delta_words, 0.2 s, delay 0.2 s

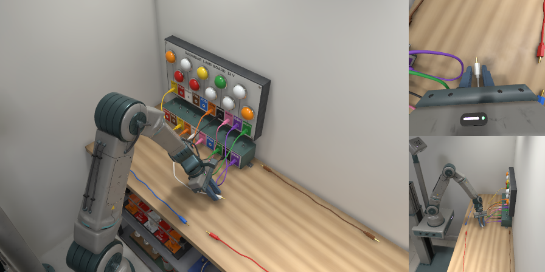R 50 942 715, 55 82 -18, -30 0 -95, 22. Base. Camera 960, 1 68 74, 100 -1 0

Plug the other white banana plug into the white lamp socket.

R down 2 near 1 tipaway 0 close 22 B500500500
